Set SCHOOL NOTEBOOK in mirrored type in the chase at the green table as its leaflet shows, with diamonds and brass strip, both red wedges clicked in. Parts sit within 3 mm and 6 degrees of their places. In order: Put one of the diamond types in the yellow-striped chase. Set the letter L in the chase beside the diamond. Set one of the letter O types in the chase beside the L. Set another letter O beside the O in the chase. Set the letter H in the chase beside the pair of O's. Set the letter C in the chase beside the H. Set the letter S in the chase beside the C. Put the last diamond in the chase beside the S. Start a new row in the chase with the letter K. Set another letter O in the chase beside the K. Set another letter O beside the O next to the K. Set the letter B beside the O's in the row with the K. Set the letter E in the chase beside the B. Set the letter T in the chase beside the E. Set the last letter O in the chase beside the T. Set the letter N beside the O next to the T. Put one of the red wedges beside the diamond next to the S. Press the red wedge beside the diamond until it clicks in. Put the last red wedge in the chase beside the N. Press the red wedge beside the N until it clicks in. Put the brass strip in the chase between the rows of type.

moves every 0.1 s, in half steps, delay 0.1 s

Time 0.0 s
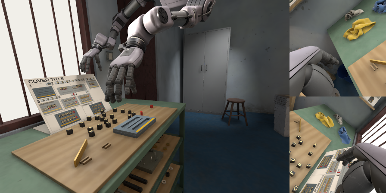C512 R415502470500600500451500413096t515488623i526605624m505606625r484606622l460602603e449409555 L479521350500600500549500587096t515512623i526395624m505394625r484394622l460398603e558445412

hold
B502502506
B507507521
B513512536
B515514543
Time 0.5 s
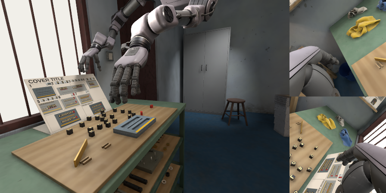C512 R416502462500600500455500411096t515488623i526605624m505606625r484606622l460602603e448409551 L485521344500600500545500589096t515512623i526395624m505394625r484394622l460398603e560445410

B513512538
B508507523
hold
hold
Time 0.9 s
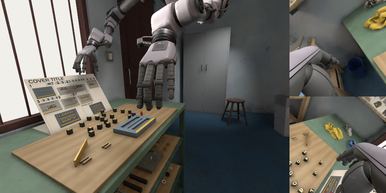C512 R421502441500600500464500407096t515488623i526605624m505606625r484606622l460602603e443409530 L501521330500600500536500593096t515512623i526395624m505394625r484394622l460398603e570445403

hold
hold
hold
hold
hold
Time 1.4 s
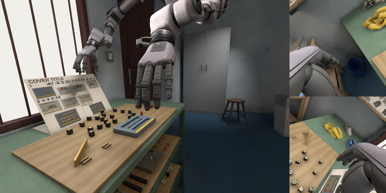C512 R420502442500600500463500407096t515488623i526605624m505606625r484606622l460602603e443409531 L500521331500600500537500593096t515512623i526395624m505394625r484394622l460398603e569445403

R500502500
R500504500e500504500
Re497498500
hold
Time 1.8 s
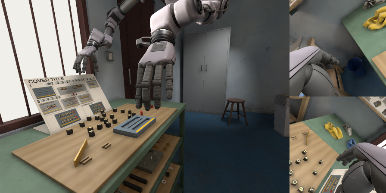C512 R420503442500600500463500407096t515488623i526605624m505606625r484606622l460602603e443409531 L500521331500600500537500593096t515512623i526395624m505394625r484394622l460398603e569445404

hold
hold
hold
R500502500
hold
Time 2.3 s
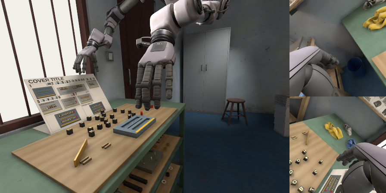C512 R420503442500600500463500407096t515488623i526605624m505606625r484606622l460602603e443409531 L500521331500600500537500593096t515512623i526395624m505394625r484394622l460398603e569445404

hold
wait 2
Rm500490500r500497501
Rm500466493r502477499l503488505
Rm500445471r505443480l509458503
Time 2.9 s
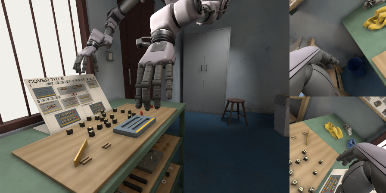C512 R420503442500600500463500407096t515488623i526605624m505604625r484606622l460602603e443410531 L500521331500600500537500593096t515512623i526395624m505394625r484394622l460398603e569445404

Ri500499500m500452457r504441455l513439479
Rm500474462r502463450l509453455
Rl503480456
Rm500498493
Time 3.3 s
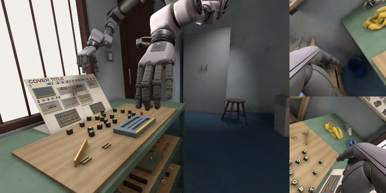C512 R420503442500600500463500407072t515488623i526604625m505545584r489541581l473539584e443410531 L500521331500600500537500593096t515512623i526395624m505394625r484394622l460398603e569445404

Rm500500495r500500494l500500493
Rm500500496l500500498 B501499502
B504497513
B509493530
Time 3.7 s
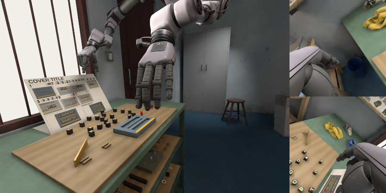C512 R420503442500600500464500407071t515488623i526604624m505544575r489540567l473538560e443410531 L500521331500600500536500593096t515512623i526395624m505394625r484394622l460398603e569445404

B513489547
B516486556
B517486558
B516487554
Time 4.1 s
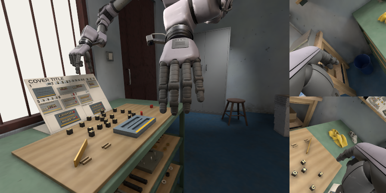C512 R419503420500600500476500403071t515488623i526604624m505544574r489540566l473538560e431410511 L513521321500600500524500597096t515512623i526395624m505394625r484394622l460398603e572445401

B512490541
B507494524
hold
hold
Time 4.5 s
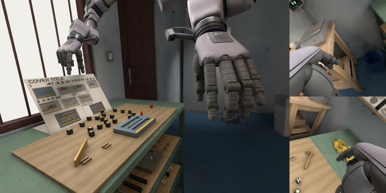C512 R421503397500600500488500401071t515488623i526604624m505544574r489540566l473538560e421410490 L526521311500600500512500599096t515512623i526395624m505394625r484394622l460398603e575445399

hold
hold
hold
R504504502t500501500i499495501
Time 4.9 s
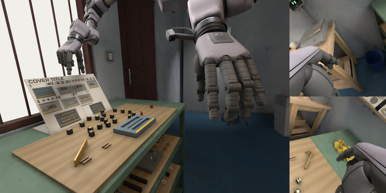C512 R421503398500600500488500401071t515488623i526604624m505544574r489540566l473538560e421410490 L526521311500600500512500599096t515512623i526395624m505394625r484394622l460398603e575445399

R510512507500498500500t500504501i499491501
R525526516500494500500t500508501i499489501
R538540524500492500500t500510501i499489500
R547550529500490500500t500511500i499490500
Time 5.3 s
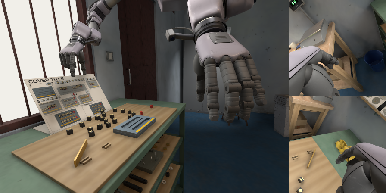C512 R424506400500600500491500400062t515492624i525595626m505544574r489540566l473538560e425416494 L526521311500600500512500599096t515512623i526395624m505394625r484394622l460398603e575445399

R553554533500490500500t500510500i499490500
R553554533500490500500t500510500i499489500
R554556535500488500500t500511500i499489500
R554556535500488500500t500511500i499489500
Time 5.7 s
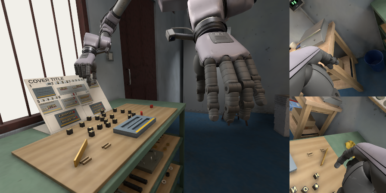C512 R435518407500600500498500400042t515505624i524582626m505544574r489540566l473538560e440432503 L526521311500600500512500599096t515512623i526395624m505394625r484394622l460398603e575445399

R553556533500490500500t500511500
R553558533500490500500t500509500i500495500
R554558535500488500500t500508500i500496500
R554556535500488500500t500501500i499494499l500500499
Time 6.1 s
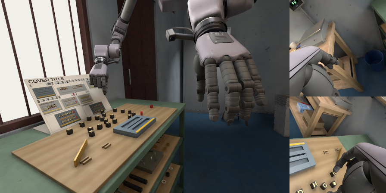C512 R447531415500600500506500400024t515518624i523571626m505544574r489540566l473538560e457442508 L526521311500600500512500599096t515512623i526395624m505394625r484394622l460398603e575445399

R554556535502488499500t501515497i498481495m500500497r500501498l500500498
R553558533502488499500t500501500i500501500m500500499r500501500l500499500
R553564533499490498500t500503500i500501501r500500501
R547572532500490500500t499496501i501510502m500500502l500500501
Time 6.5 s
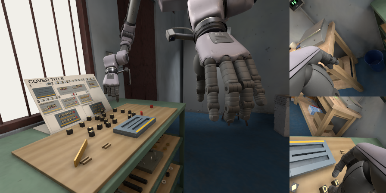C512 R459543422500600500516500401007t516529623i522558623m505544573r489541565l473538559e471449510 L526521311500600500512500599096t515512623i526395624m505394625r484394622l460398603e575445399

R541574527500492500500
R528560517500494500500
R513540510
R502518503
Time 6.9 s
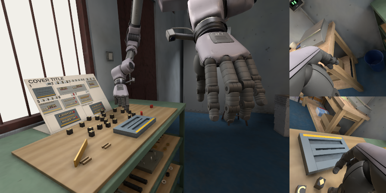C512 R468559428500600500521500402016t515525624i522568625m505544574r489540566l473538560e480454506 L527521311500600500512500599096t515512623i526395624m505394625r484394622l460398603e575445399

hold
hold
R500500500
hold
R506506505502508499500
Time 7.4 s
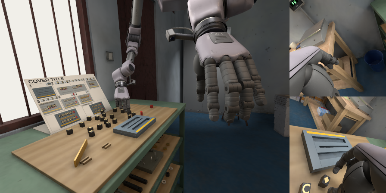C512 R468561428500600500522500402016t515525624i522568625m505544574r489540566l473538560e481455505 L526521311500600500512500599096t515512623i526395624m505394625r484394622l460398603e575445399

R512510509502514499500
R510512507
R504514502
R499518498
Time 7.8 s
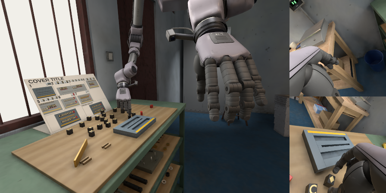C512 R470563430500600501516501401016t515525624i522568625m505544574r489540566l473538560e484456505 L527521312500600500512500599096t515512623i526395624m505394625r484394622l460398603e575445399

R500520500t500502500
R501516502t500505500i500497500
R502510499
R501504494t500504500i500497500
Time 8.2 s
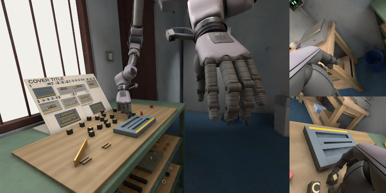C512 R470567430500600500516500401012t515528624i522567625m505544574r489540566l473538560e484457502 L526521311500600500512500599096t515512623i526395624m505394625r484394622l460398603e575445399

R503500490t500504500i500496500
R502500493
Rt500498500i500496500
Ri500498500
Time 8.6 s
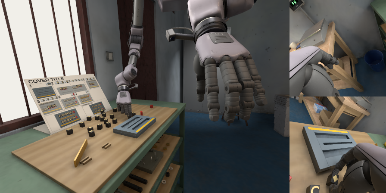C512 R471567428500600501516501401007t515531624i522563625m505544574r489540566l473538560e485458501 L526521311500600500512500599096t515512623i526395624m505394625r484394622l460398603e575445399

Rt501505499i500497499m500500499r500500499l500500499
Rt501511497i499493497m500500497r500500497l500500498
R500498500t501514496i499489496l500500497
R500484500t501512497m500500497r500500497
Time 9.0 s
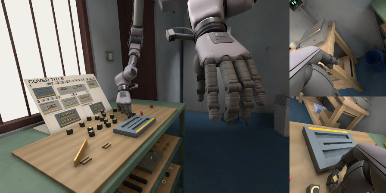C512 R471567428500600501516501401006t515532624i522562625m505544572r489540564l473538558e485458501 L526521311500600500512500599096t515512623i526395624m505394625r484394622l460398603e575445399

R500468500m500500497r500500497l500500498
R499454498500498500500t503510497m500500497r500500497l500500498
R499444488500494500500m500500497r500500497l500500498
R497452462500480500500m500500497r500501497l500500498
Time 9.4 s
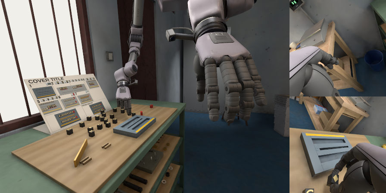C512 R470559428500600501517501401005t514533624i522562625m505544569r489540561l473538555e484456505 L526521311500600500512500599096t515512623i526395624m505394625r484394622l460398603e575445399

R492466433499462498500
R488486401499444498500m500500497r500501497l500501498
R486500385500434500500
R486510382500434500500
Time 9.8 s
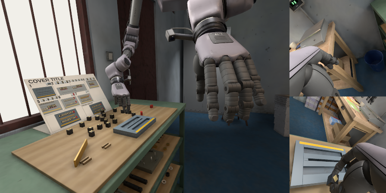C512 R469554412500600501548501412005t514533624i522562625m505544565r488541557l473538553e476458498 L526521312500600500512500599096t515512623i526395624m505394625r484394622l460398603e575445399

R487518397499442498500m500501498r500501499l500501498
R492518430499460498500
R497512467502480499500
R500508490502492499500
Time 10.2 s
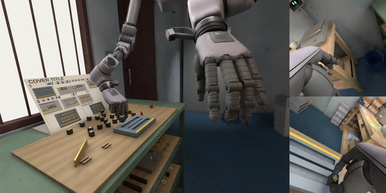C512 R467557393500600500576500435005t514533624i522562625m505545563r488542556l472539551e471464470 L526521311500600500512500599096t515512623i526395624m505394625r484394622l460398603e575445399

R501502494
hold
hold
R503500500499502498500
R504498502499506498500
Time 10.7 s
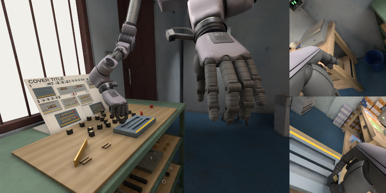C512 R467558392501600500577500437005t514533624i522562625m505545563r488542556l472539551e472465466 L526521311500600500512500599096t515512623i526395624m505394625r484394622l460398603e575445399

R504498502498508497500
R504498502498506497500
R503498500
hold
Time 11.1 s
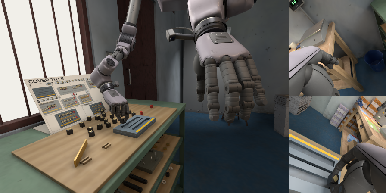C512 R468558393503600499574497433005t514533624i522562625m505545563r488542556l472539551e472464468 L526521311500600500512500599096t515512623i526395624m505394625r484394622l460398603e575445399

hold
hold
R500502500t504510497r500501500l500501500
R500508500
R499510498
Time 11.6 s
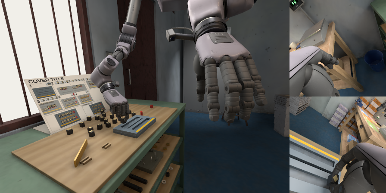C512 R468558393503600499574497433006t514533624i522562625m505545563r488543556l472540551e472464469 L526521311500600500512500599096t515512623i526395624m505394625r484394622l460398603e575445399

R499510498
R500510500
R501512502
R500510500
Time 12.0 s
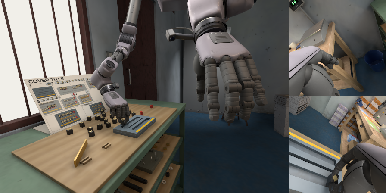C512 R468560393503600499574497433006t516532624i522562625m505545563r488543556l472540551e472465467 L526521311500600500512500599096t515512623i526395624m505394625r484394622l460398603e575445399

R499510498
R498508497
R498506497
R498504497
